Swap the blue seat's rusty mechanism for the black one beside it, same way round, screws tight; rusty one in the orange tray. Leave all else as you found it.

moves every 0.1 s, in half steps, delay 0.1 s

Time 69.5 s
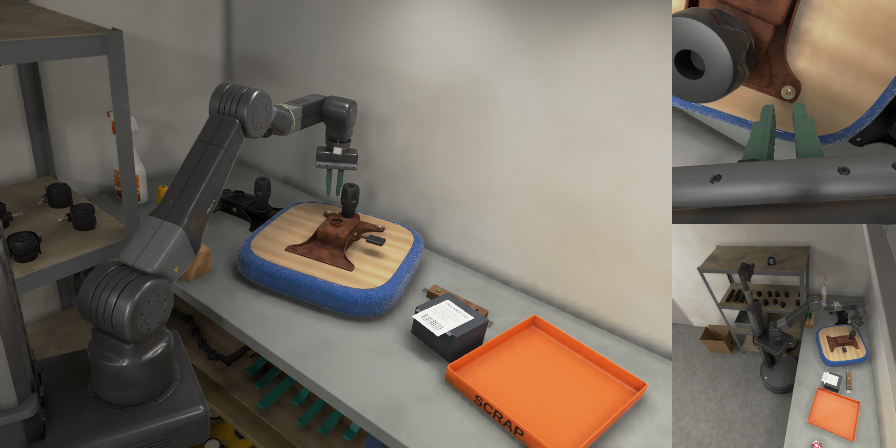C528 R515664591500600500400500494016e462585517

R497538500
R499520498
R499506496
hold
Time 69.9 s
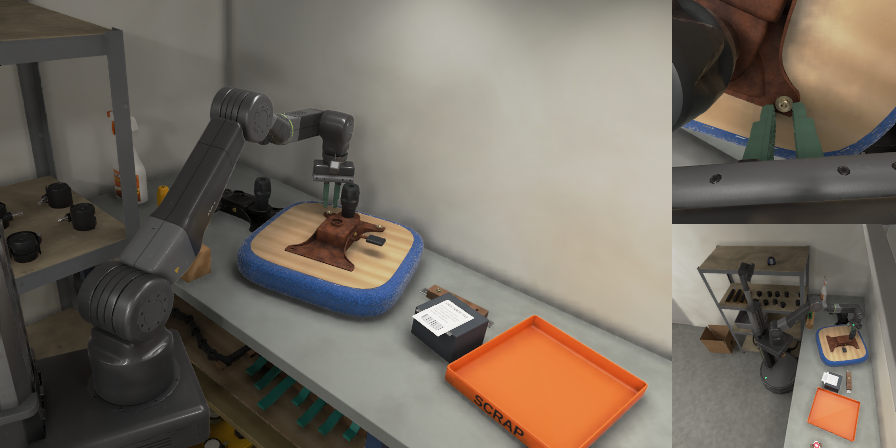C528 R514672591500600500400500492016e462587519

hold
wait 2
R500502497
R499508498
R499514498
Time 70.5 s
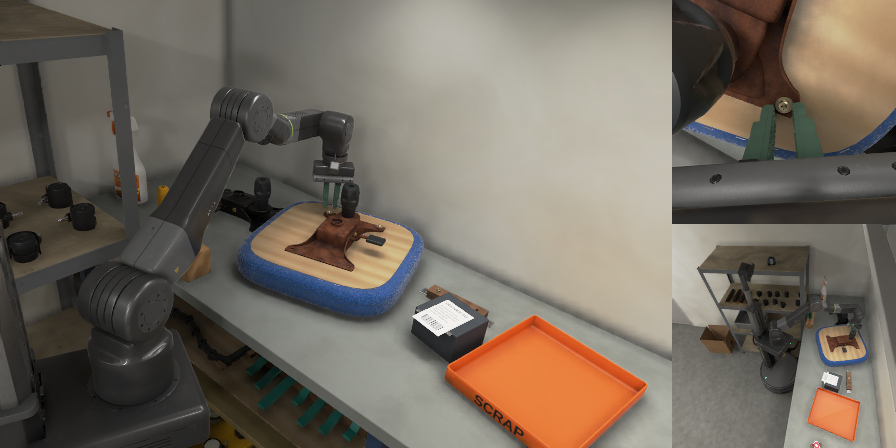C528 R514672591500600500400500493016e462587519

R497516497
R499512496
R500508497
hold
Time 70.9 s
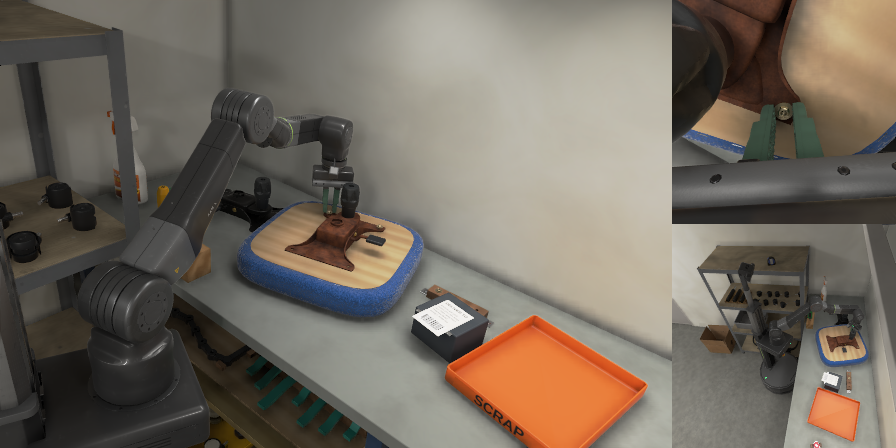C528 R514676591500600500400500493016e462589520

hold
R500500497500500500492
hold
hold
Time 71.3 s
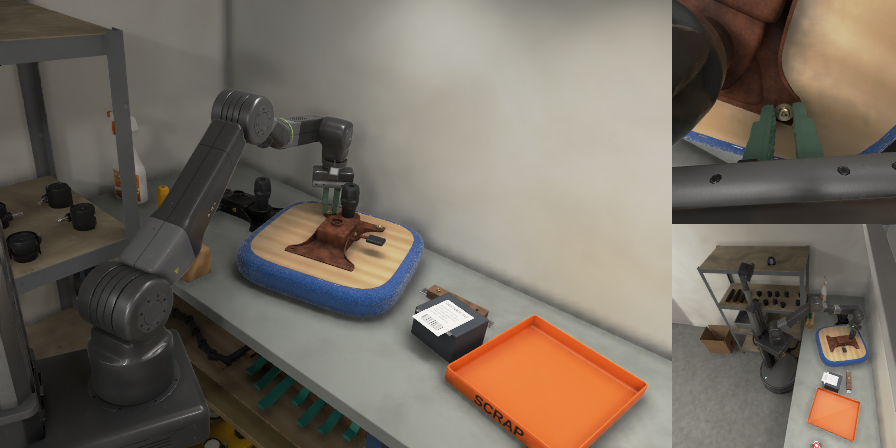C528 R514676591500600500400500493012e462589520

hold
hold
R500500497502500499497
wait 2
R500496497
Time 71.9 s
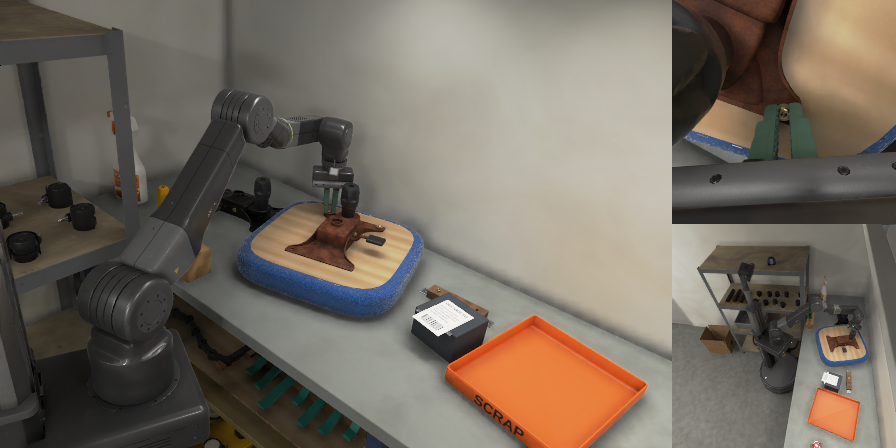C528 R514676591500600500400500492010e462588520

R500490497
R500482497
R500472497
R499460496
R500446494500502500500
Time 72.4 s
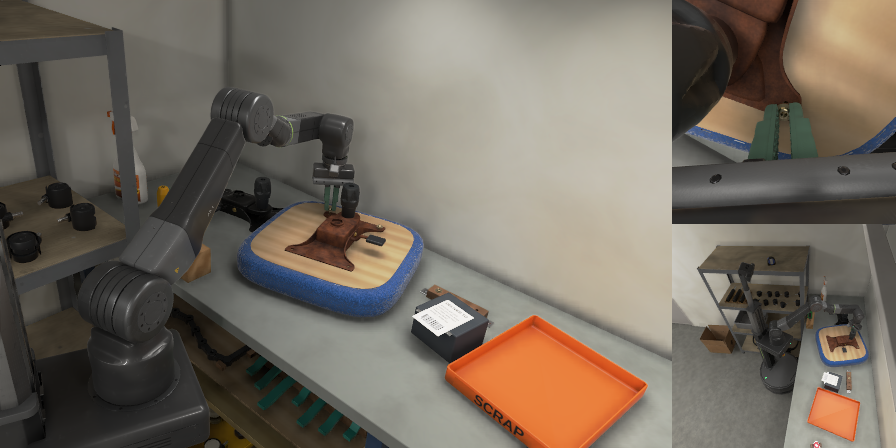C528 R514673591500600500400500493010e462587519

R507428489500504500500
R513412484500506500500
R519402479500508500500
R526404472500510500500
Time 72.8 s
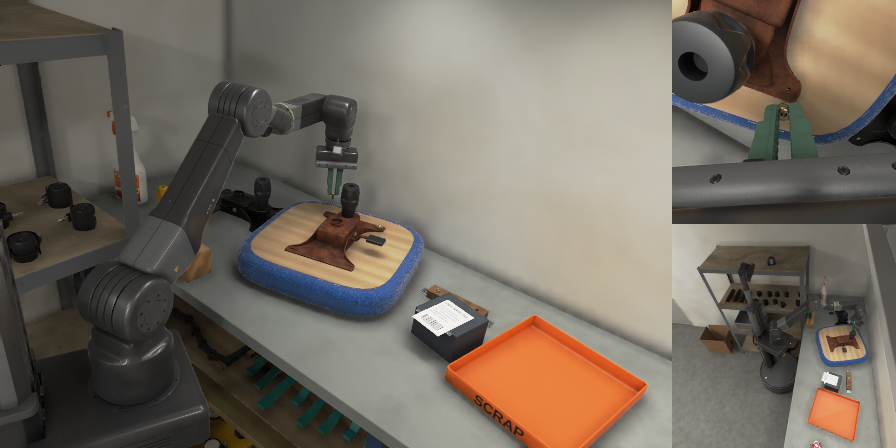C528 R516658590500600500400500495010e462583516

R536418462500514500500
R547438453501520502500
R559464443501524502500
R568486432500528500500
